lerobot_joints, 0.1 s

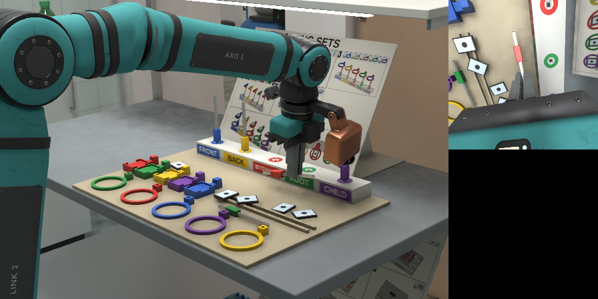R joints -21 7 98 9 72 83, 679 274 58, 0 17 -99, 91 41 8, 4. Camera 92 -961 545, 32 90 -31, 94 -35 -4
{"j1.pos": -21.0, "j2.pos": 6.8, "j3.pos": 97.7, "j4.pos": 9.5, "j5.pos": 71.8, "j6.pos": 83.5, "grip.pos": 3}

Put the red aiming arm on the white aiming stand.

{"j1.pos": -24.1, "j2.pos": 5.0, "j3.pos": 97.9, "j4.pos": -2.4, "j5.pos": 67.6, "j6.pos": 85.2, "grip.pos": 0}
